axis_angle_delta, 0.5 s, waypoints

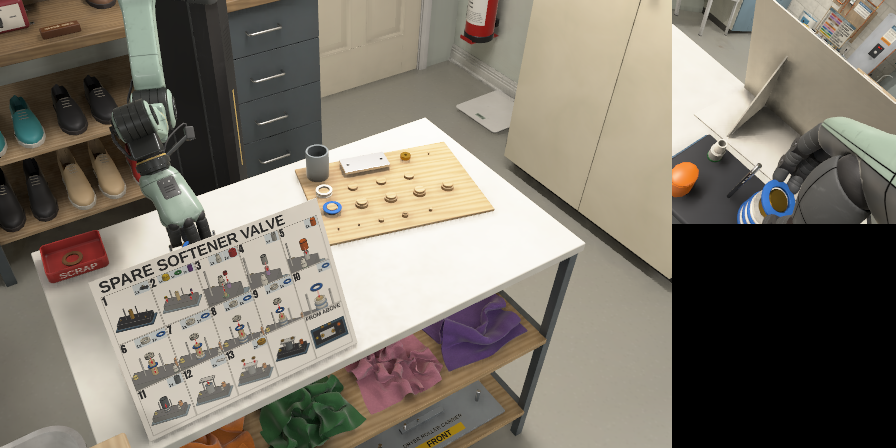R 637 304 133, 0 0 -100, 69 73 0, 35, tips 20 30 148, 31 85 150, 8 83 149, -13 52 67. Base. Camera 1536 791 1042, -73 -16 -66, -20 98 -1

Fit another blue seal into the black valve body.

position: 0.0 0.0 -0.6; rotation: 0.34 -0.93 -0.10 0.2; gripper: 2.0; thumb: 0.1 2.3 -0.6; index: -0.2 -1.3 -0.3; middle: 0.0 -1.1 -0.3; ring: 0.0 -0.1 0.1
base: 0.0 0.0 0.0
